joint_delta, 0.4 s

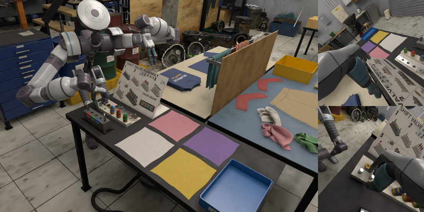R joints 80 50 -40 120 99 -89 -47, 563 -147 41, 1 0 -100, -29 96 0, 35, tips 21 30 153, 30 85 155, 6 86 155. L joints 138 57 -68 125 79 -98 64, 637 193 344, 0 0 -100, -100 0 0, 119, tips 22 14 152, 30 -130 154, 6 -130 154. Torso joints 287. Base. Camera 1962 -606 941, -69 48 -53, 54 84 5

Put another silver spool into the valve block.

R500500500500500500500487t500506500i500490500m500493500
